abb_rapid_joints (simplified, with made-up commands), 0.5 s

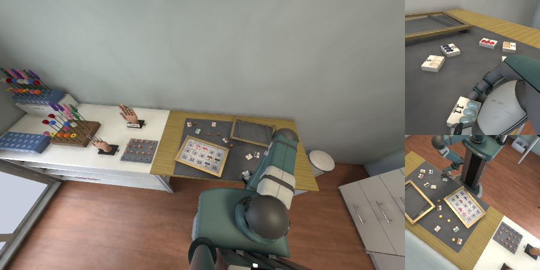R joints 25 91 131 -93 52, 354 -97 25, 56 27 -79, 44 -90 0, 26, tips 16 18 124, 15 72 126, 6 44 63. Torso joints 807. Base. Camera 11 180 967, 56 6 -83, 11 -99 0
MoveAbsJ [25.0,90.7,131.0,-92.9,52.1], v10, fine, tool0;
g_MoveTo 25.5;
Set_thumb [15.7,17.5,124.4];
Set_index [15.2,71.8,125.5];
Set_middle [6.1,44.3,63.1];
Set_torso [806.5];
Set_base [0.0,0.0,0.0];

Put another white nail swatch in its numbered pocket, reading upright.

MoveAbsJ [21.9,76.2,134.2,-68.2,11.2], v200, fine, tool0;
g_MoveTo 10.3;
Set_thumb [15.3,25.5,123.4];
Set_index [16.1,63.8,124.2];
Set_middle [6.1,44.4,63.1];
